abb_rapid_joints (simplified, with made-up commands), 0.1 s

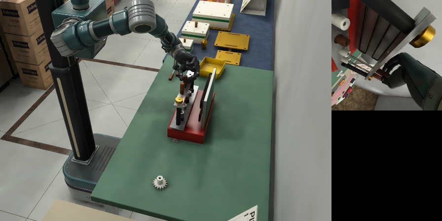R joints 115 0 -135 101 -119 115 -121, 541 -118 214, 0 -99 -11, 100 0 1, 14, tips 15 31 124, 24 60 126, 6 59 126, -10 40 66, -21 39 59. Torso joints 637. Base. Camera 733 -1131 918, -20 74 -65, 96 27 1
MoveAbsJ [115.5,-0.2,-135.0,100.6,-118.8,114.7,-120.7], v10, fine, tool0;
g_MoveTo 14.0;
Set_thumb [15.2,30.6,124.2];
Set_index [23.7,60.0,125.5];
Set_middle [6.4,59.1,125.9];
Set_ring [-9.7,40.4,65.8];
Set_little [-21.1,38.8,59.5];
Set_torso [637.2];
Set_base [0.0,0.0,0.0];

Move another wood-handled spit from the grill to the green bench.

MoveAbsJ [115.6,-0.1,-134.9,100.7,-118.7,114.7,-120.8], v10, fine, tool0;
g_MoveTo 7.6;
Set_thumb [15.2,31.5,124.7];
Set_index [23.7,54.6,125.5];
Set_middle [6.4,54.9,125.7];
Set_little [-20.8,39.5,58.7];
Set_base [0.0,-0.1,0.0];
